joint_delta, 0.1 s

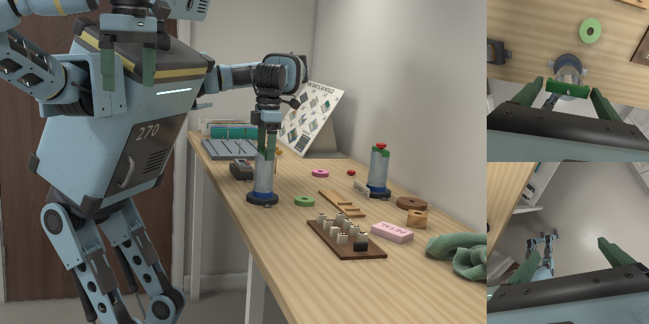R joints 31 114 31 115 -51 109 -142, 308 -396 360, 0 0 -100, 0 -100 0, 110. L joints 125 35 -92 122 -81 89 125, 389 113 143, 0 0 -100, 61 -79 0, 92. Torso joints 426. Base. Camera 906 -1196 461, -39 89 -24, 91 42 5

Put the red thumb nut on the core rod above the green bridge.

L506500506498509505499500
